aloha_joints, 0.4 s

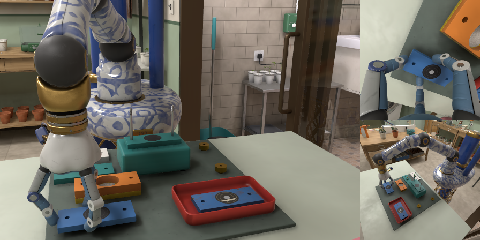R joints 22 59 14 57 -12 66 -99, 652 -162 34, 0 1 -100, 1 100 1, 57, tips 0 -36 146, 32 18 146, -33 18 146. Torso joints 544. Base. Camera 1204 -159 365, -91 29 -30, 30 95 1
[0.379, 1.031, 0.236, 0.990, -0.214, 1.144, -1.722, 0.40, 0.000, -0.036, 0.146, 0.032, 0.018, 0.146, -0.033, 0.018, 0.146, 0.544, 0.000, 0.000, 0.000]

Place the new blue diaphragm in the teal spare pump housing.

[0.379, 1.008, 0.240, 0.974, -0.210, 1.182, -1.725, 0.30, 0.000, -0.023, 0.143, 0.015, 0.009, 0.140, -0.015, 0.009, 0.141, 0.544, 0.000, 0.000, 0.000]
